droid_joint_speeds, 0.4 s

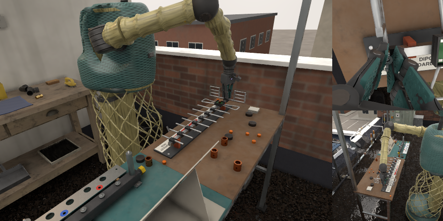R joints 106 -8 52 94 -73 -51 125, 602 255 100, 0 0 -100, -57 -82 0, 10. Torso joints 809. Base. Camera 888 -1019 616, -46 77 -44, 87 49 -5

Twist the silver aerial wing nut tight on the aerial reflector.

[0.00, 0.00, 0.00, 0.00, 0.00, 0.00, 0.03, 0.75, 0.000, 0.000, 0.000, 0.000]
